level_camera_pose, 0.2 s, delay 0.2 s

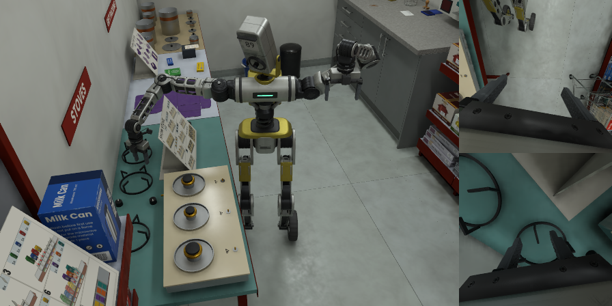R -527 1188 1519, 0 100 0, 89 0 -46, 56. L 411 794 1370, 0 100 0, 100 0 -6, 110. Base. Camera 1285, -4 61 79, 100 6 0
R368797630500600500589500454056 L603699592500600500600500494110 B500500500

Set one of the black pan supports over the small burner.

R368801630500600500589500454026
